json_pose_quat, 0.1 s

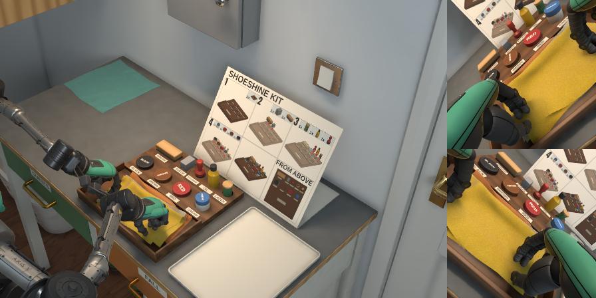R 465 -250 29, 0 0 -100, 98 22 0, 14, tips 15 33 124, 24 61 125, 7 61 125, -10 40 66, -21 39 59. L 452 -74 30, 0 0 -100, -100 9 0, 8, tips 16 -36 124, 24 -60 125, 6 -59 125, -10 -41 65, -21 -39 59. Base. Camera -87 -1133 1172, 52 56 -65, 74 -68 1
{"right": {"position": [0.465, -0.250, 0.029], "rotation": [0.000, 0.626, 0.780, 0.003], "gripper": 0.014, "thumb": [0.015, 0.033, 0.124], "index": [0.024, 0.061, 0.125], "middle": [0.007, 0.061, 0.125], "ring": [-0.010, 0.040, 0.066], "little": [-0.021, 0.039, 0.059]}, "left": {"position": [0.452, -0.074, 0.030], "rotation": [0.000, 0.675, -0.738, -0.001], "gripper": 0.008, "thumb": [0.016, -0.036, 0.124], "index": [0.024, -0.060, 0.125], "middle": [0.006, -0.059, 0.125], "ring": [-0.010, -0.041, 0.065], "little": [-0.021, -0.039, 0.059]}, "base": [0.000, 0.000, 0.000]}

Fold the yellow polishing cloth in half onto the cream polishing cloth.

{"right": {"position": [0.465, -0.250, 0.028], "thumb": [0.015, 0.032, 0.124], "index": [0.024, 0.061, 0.126], "middle": [0.007, 0.062, 0.126], "ring": [-0.010, 0.040, 0.067], "little": [-0.021, 0.039, 0.060]}, "left": {"position": [0.447, -0.074, 0.030], "gripper": 0.009, "middle": [0.006, -0.058, 0.125], "ring": [-0.010, -0.041, 0.064]}}
